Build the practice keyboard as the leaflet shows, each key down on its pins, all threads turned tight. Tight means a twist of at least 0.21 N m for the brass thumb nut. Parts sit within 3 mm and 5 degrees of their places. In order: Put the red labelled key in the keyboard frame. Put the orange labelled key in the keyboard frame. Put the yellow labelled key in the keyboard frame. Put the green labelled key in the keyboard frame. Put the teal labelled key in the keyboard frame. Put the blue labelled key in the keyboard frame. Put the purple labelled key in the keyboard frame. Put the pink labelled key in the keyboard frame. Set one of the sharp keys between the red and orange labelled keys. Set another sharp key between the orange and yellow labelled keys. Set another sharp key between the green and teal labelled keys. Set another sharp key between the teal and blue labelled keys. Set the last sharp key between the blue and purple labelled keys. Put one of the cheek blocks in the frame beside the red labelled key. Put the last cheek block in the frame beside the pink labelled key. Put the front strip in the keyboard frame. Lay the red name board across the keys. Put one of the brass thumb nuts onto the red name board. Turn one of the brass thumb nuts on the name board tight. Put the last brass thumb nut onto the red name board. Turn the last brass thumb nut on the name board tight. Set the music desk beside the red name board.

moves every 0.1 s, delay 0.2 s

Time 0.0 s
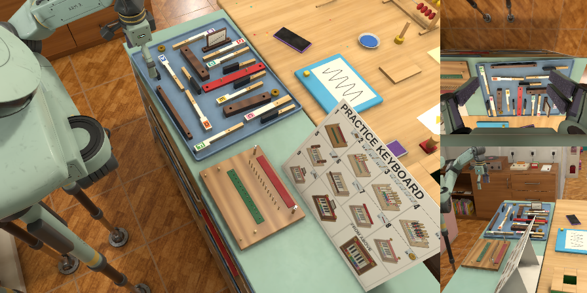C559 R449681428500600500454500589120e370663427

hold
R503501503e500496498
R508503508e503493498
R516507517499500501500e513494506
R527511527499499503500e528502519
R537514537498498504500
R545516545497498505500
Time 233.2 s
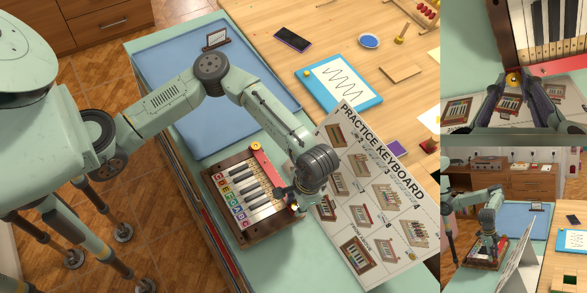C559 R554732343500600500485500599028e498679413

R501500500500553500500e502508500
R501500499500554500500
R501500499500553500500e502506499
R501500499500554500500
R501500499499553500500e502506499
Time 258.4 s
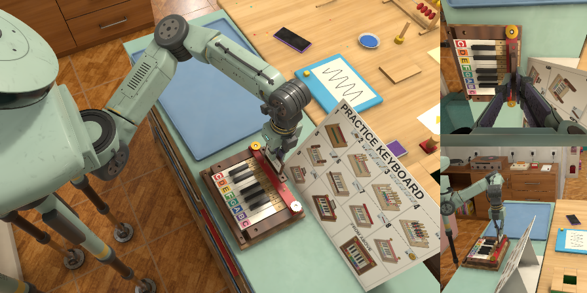C559 R540714371501600501588499547007e473666433

R501503496
R500501499
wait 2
R500501501
R500503501500499500500
R500505500
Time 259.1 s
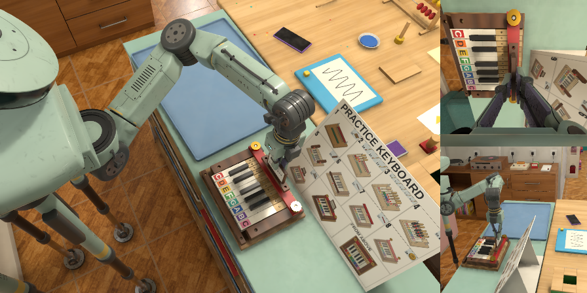C559 R541716367501600500589499546007e477667430

R500505500
R500505500
R500505500
R500506500
R500505500
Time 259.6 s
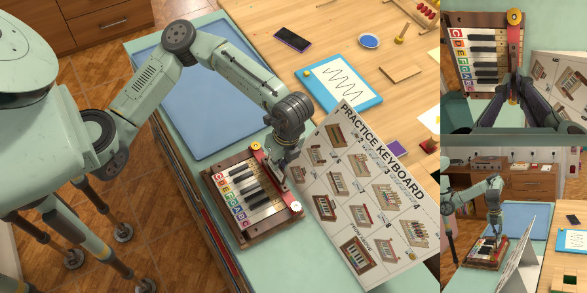C559 R541718367501600500588499547007e478668431

R500504500
hold
hold
R500501500500500500510
R500501500500500500503
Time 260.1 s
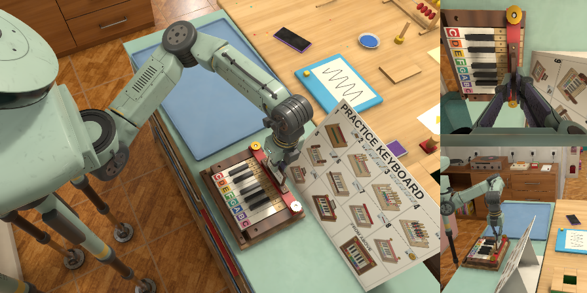C559 R541721367501600500588499547007e478669431

hold
hold
hold
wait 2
R500492500e497493499
R500484500500500500540
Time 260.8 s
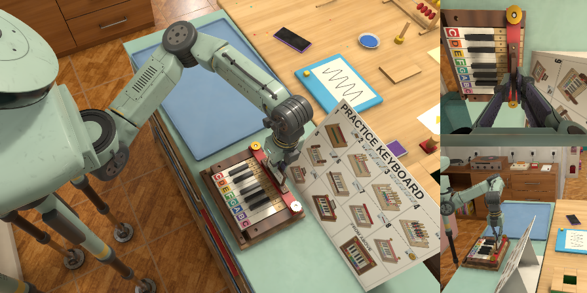C559 R541721367501600500588499547010e478669431

R499476500500500500540
R497472499500500500540
R487473493500500500540e494485497
R474479487500500500540e490485499
R462485480500500501540e494498504
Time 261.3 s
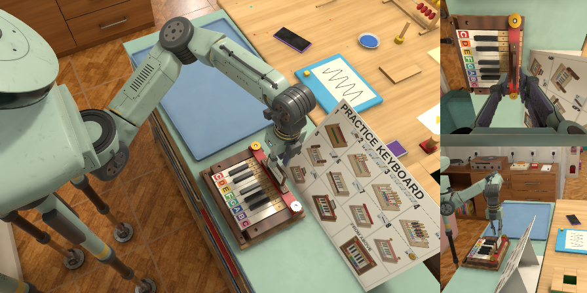C559 R540710367501600500588499547025e477665430

R455490477500500501540e497505505
R458494479500500501540e496500503
R465495482500500501540e495495501
R477497487499500501540
R486499492499500501540
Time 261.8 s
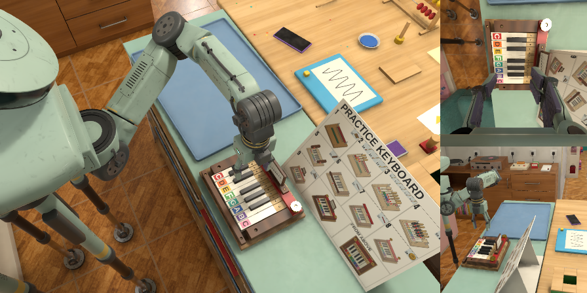C559 R519703356501600501588499547070e473662431

R494500497500499501537
hold
R500500500
hold
hold
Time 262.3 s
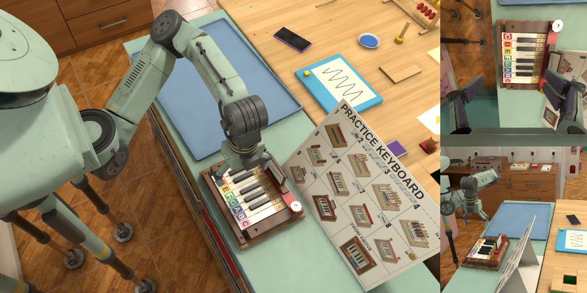C559 R514703353500600501588499548113e472660431

hold
hold
hold
hold
hold
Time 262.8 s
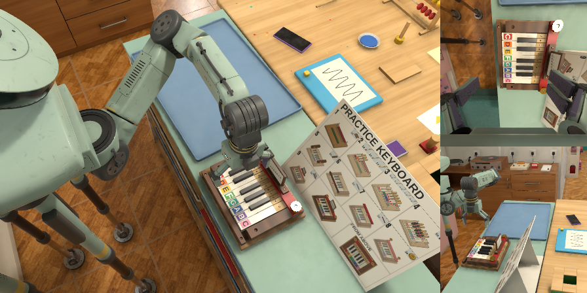C559 R514703353500600500588500548120e472660431

hold
hold
hold
hold
hold
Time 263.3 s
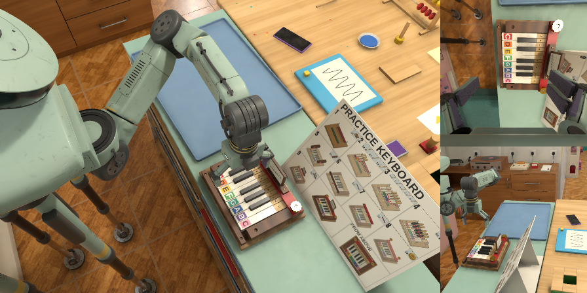C559 R514703353500600500588500548120e472660431

done
